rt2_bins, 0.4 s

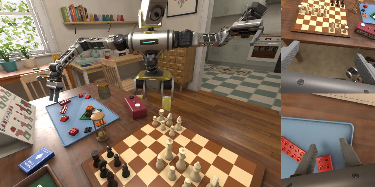R 397 -597 58, 40 -11 -91, -27 -96 0, 46. L 266 434 352, 62 -50 -61, -65 -76 -4, 110. Base. Camera 986 155 428, -87 -23 -43, -23 97 -6

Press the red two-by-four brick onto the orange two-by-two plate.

0 122 133 120 128 128 127 149 128 128 128 128 128 128 0 128 128 128
